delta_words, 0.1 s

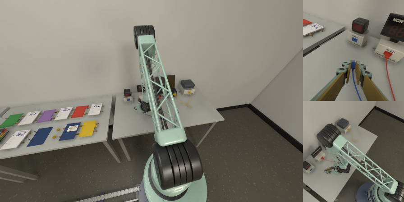R -163 827 768, -43 68 59, 81 2 58, 15. Base. Camera 911, 0 69 73, 100 0 0

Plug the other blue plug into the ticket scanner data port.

R left 31 down 2 away 22 tipaway 1 cw 9 tipright 1 close 9 B500500500
